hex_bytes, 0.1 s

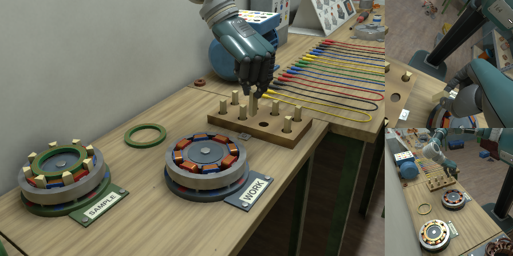R 97 279 591, 1 100 1, 71 0 -71, 0, tips 15 36 124, 16 58 125, 6 44 65, -10 41 58, -21 41 53. Base. Camera 418, -3 51 86, 100 6 0

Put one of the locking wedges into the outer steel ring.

6BA87A8077FD8088BEFFF8008008008008008008018017EA800800800800800800800800800
